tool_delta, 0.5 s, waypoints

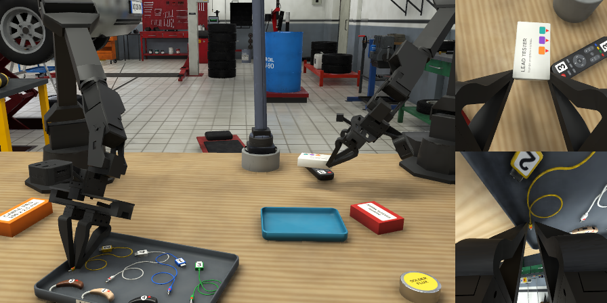R -236 354 593, -21 87 -45, 87 -5 -50, 10. L 237 304 931, -53 82 21, 37 0 93, 43. Camera 374, 0 29 96, 100 0 0

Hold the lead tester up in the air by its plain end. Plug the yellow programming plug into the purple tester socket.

R500499500500500500490 L500500500500500500490
